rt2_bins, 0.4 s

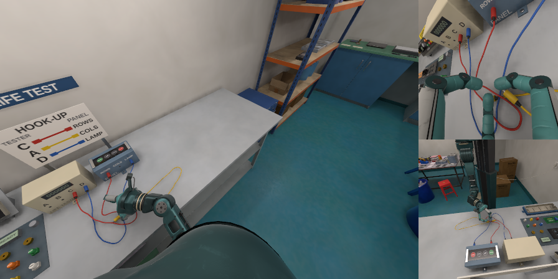R 240 429 67, 3 80 -60, 14 -60 -79, 22, tips 0 -19 137, 17 10 137, -17 10 137. Base. Camera 108 14 682, 66 12 -74, 18 -98 0

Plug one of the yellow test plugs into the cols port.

0 130 88 114 74 139 133 216 128 128 128 128 128 128 128 128 128 128 128 128
